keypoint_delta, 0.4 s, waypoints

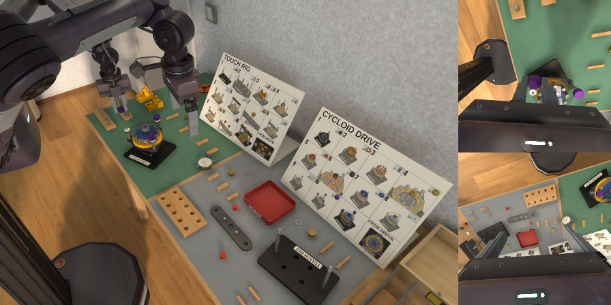R -109 469 630, 0 100 0, -45 0 89, 110. L -403 695 986, 1 100 0, 92 -1 39, 24. Base. Camera 869, 0 68 73, 100 0 0

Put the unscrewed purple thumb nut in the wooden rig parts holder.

R500500500500499501500499501 L485513532478501474523500528 B500500500
